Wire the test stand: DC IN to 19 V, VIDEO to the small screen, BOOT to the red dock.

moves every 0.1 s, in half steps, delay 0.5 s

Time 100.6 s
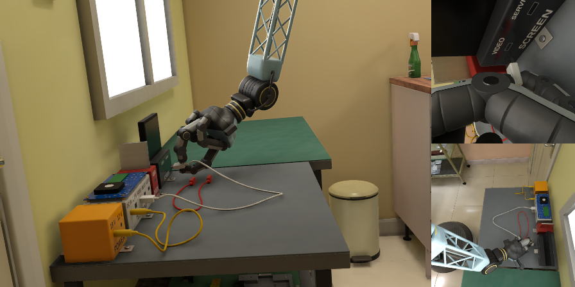C511 R473562538419549466540587529004t500502663i530447559m500529678r470446558e569423542

hold
hold
R496502501500502500500
R491504502499506502500
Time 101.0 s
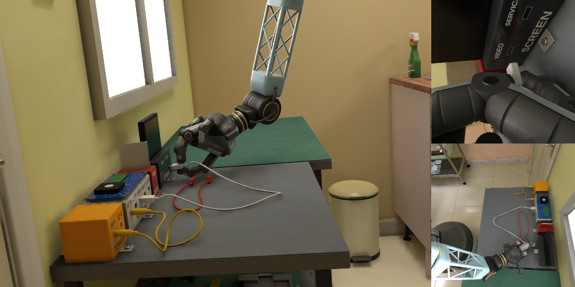C511 R472563539416535459531594515004t500502663i530447559m500529678r470446558e571433551

R487504500499506502500
R487504500499504502500
R489502501500504500500
R494500500
R496498499
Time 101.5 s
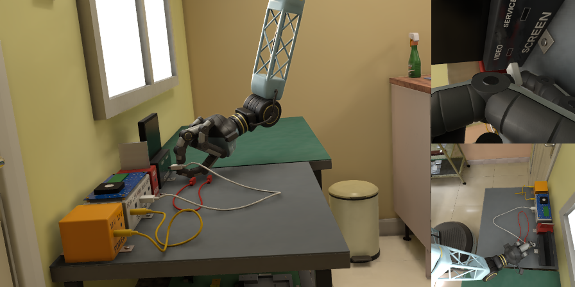C511 R471563540415533459530594513004t500502663i530447559m500529678r470446558e572434551

R497500497
R497500497
R496500499
R496498501
